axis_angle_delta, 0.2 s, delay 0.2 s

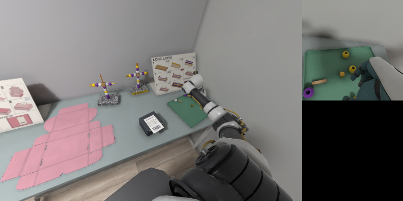R 371 -712 77, 32 -6 -94, -62 -76 -17, 23, tips 15 20 124, 16 73 125, 6 44 74, -10 40 66, -21 39 60. Base. Head -35 41. Camera 91 -55 628, 57 -43 -70, -58 -81 4

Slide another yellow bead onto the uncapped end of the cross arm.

position: -4.0 -5.6 -3.8; rotation: -0.79 0.61 -0.03 9.2; gripper: 2.2; thumb: 0.0 0.0 0.0; index: 0.0 0.0 0.0; middle: 0.0 0.0 0.0; ring: 0.0 0.0 -0.1; little: 0.0 0.0 0.0
base: 0.0 0.0 0.0
head: -0.1 0.0
